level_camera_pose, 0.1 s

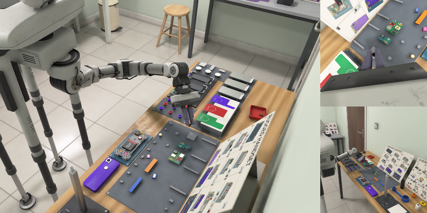R 148 799 831, 22 71 -67, -95 0 -31, 10. Base. Camera 870, 2 65 76, 100 -3 0
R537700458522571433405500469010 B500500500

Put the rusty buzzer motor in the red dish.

R550700463533570437411500454000
